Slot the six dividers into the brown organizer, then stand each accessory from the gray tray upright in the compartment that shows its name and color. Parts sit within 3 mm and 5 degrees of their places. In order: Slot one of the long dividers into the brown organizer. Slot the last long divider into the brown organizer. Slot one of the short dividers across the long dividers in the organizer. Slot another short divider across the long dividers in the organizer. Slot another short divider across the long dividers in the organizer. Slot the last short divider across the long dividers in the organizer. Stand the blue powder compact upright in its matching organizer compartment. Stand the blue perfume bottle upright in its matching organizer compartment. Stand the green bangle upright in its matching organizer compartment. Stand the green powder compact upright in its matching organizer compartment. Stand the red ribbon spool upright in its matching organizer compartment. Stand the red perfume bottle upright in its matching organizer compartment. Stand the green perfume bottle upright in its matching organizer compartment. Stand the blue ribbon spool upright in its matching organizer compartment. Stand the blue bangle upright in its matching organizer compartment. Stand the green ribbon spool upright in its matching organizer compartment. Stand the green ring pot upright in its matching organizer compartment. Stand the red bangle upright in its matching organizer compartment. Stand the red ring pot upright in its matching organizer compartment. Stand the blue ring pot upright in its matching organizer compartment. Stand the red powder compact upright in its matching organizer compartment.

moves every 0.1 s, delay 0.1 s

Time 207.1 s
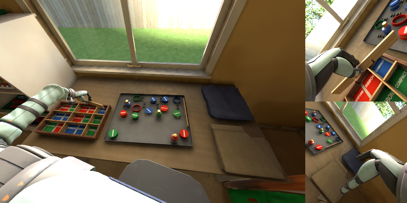C550 R605559266500600499493501600081t513490603i518589604m503590605e615537174 L385636359503600498471499404000t513467604i518455605m504454606e372581266

L482498495500482500500
L482498495500482499500
L482499496500482499500
L482499496500482500500
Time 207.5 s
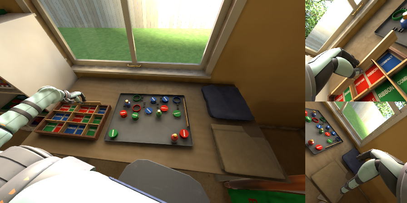C550 R605559266500600499493500600081t513490603i518589604m503590605e615537174 L377636357505600499499499400000t513468604i518455605m504455605e370578263

L482498495500482500500
L482498495500482500500
L482498495500481500500
L481499495500481500500
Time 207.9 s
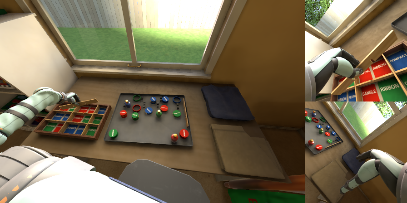C550 R605559266500600499493501600081t513490603i518589604m503590605e615537174 L369635355505600501526499404000t513468604i518455605m504455605e370577260

L481499495500482500500
L482499495501482500500
L482498495501482500500
L481498495500482500500
